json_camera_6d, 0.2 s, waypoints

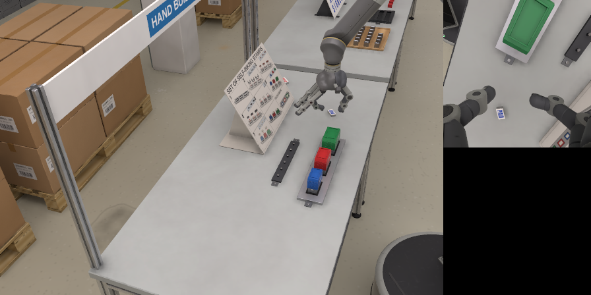R 421 -153 1888, 7 79 60, -100 7 2, 54, tips 0 -48 174, 30 125 157, 0 29 160, -30 120 161. Base. Camera 2028, -7 -79 -60
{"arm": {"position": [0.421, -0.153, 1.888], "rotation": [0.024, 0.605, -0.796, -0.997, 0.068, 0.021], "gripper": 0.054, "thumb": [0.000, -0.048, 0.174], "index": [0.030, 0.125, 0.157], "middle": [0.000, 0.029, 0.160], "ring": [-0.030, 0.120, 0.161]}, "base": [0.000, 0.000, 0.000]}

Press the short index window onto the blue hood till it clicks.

{"arm": {"position": [0.439, -0.184, 1.935], "rotation": [0.095, 0.600, -0.794, -0.993, 0.114, -0.033], "gripper": 0.040, "thumb": [0.000, -0.035, 0.159], "index": [0.030, 0.124, 0.157], "middle": [0.000, 0.026, 0.160], "ring": [-0.030, 0.124, 0.157]}, "base": [0.000, 0.000, 0.000]}
